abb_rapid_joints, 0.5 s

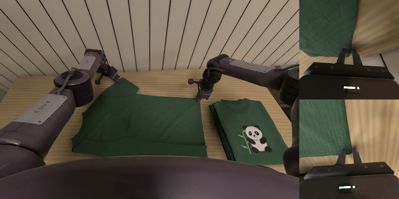R joints 79 39 -111 65 -61 4 -145, 550 -308 14, 0 0 -100, 99 -11 0, 22. L joints 69 4 -97 0 -51 24 52, 702 217 17, 29 -27 -92, 67 74 -1, 22. Torso joints 790. Base. Head 0 58. Camera 125 -1 686, 53 0 -85, 0 -100 0
T_ROB_R: MoveAbsJ [79.1,38.6,-111.1,64.6,-60.9,3.8,-145.2], vmax, fine, tool0;
T_ROB_R: g_MoveTo 21.7;
T_ROB_L: MoveAbsJ [69.1,3.6,-97.4,-0.1,-50.7,23.6,52.2], vmax, fine, tool0;
T_ROB_L: g_MoveTo 21.9;
Set_torso [789.7];
Set_base [0.0,0.0,0.0];
Set_head [-0.1,58.0];

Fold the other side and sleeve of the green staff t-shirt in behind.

T_ROB_R: MoveAbsJ [78.8,39.8,-111.0,66.7,-60.3,2.6,-144.5], vmax, fine, tool0;
T_ROB_R: g_MoveTo 13.4;
T_ROB_L: MoveAbsJ [69.2,4.3,-87.2,-0.5,-53.4,15.9,45.1], vmax, fine, tool0;
T_ROB_L: g_MoveTo 12.7;
Set_head [-0.3,57.9];
